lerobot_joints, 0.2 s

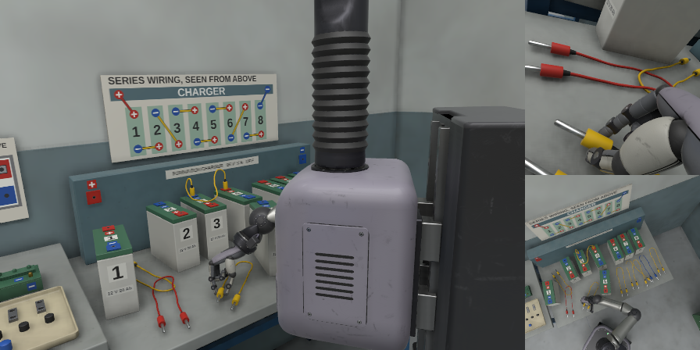R joints 121 112 37 118 -91 -36 3, 373 -298 26, -4 38 -93, 100 10 0, 5, tips 13 25 105, 14 49 106, 5 37 57, -8 34 51. Torso joints 705. Base. Camera -2 448 503, 31 -92 -22, -95 -31 -4
{"j1.pos": 121.5, "j2.pos": 111.8, "j3.pos": 36.5, "j4.pos": 117.5, "j5.pos": -90.8, "j6.pos": -35.9, "j7.pos": 3.3, "grip.pos": 6, "thumb_x.pos": 12.9, "thumb_y.pos": 25.2, "thumb_z.pos": 104.6, "index_x.pos": 14.1, "index_y.pos": 48.9, "index_z.pos": 105.6, "middle_x.pos": 5.2, "middle_y.pos": 36.9, "middle_z.pos": 57.1, "ring_x.pos": -8.2, "ring_y.pos": 33.9, "ring_z.pos": 51.4, "t1.pos": 704.7, "forward.pos": 0.0, "left.pos": 0.0, "turn_left.pos": 0.0}

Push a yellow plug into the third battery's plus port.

{"j1.pos": 121.0, "j2.pos": 115.0, "j3.pos": 46.9, "j4.pos": 123.0, "j5.pos": -94.6, "j6.pos": -44.6, "j7.pos": 5.8, "grip.pos": 0, "thumb_x.pos": 14.0, "thumb_y.pos": 36.3, "thumb_z.pos": 101.5, "index_x.pos": 15.3, "index_y.pos": 39.2, "index_z.pos": 102.3, "middle_x.pos": 5.2, "middle_y.pos": 36.9, "middle_z.pos": 55.4, "ring_x.pos": -8.2, "ring_y.pos": 33.8, "ring_z.pos": 49.7, "t1.pos": 705.4, "forward.pos": 0.0, "left.pos": 0.0, "turn_left.pos": 0.0}
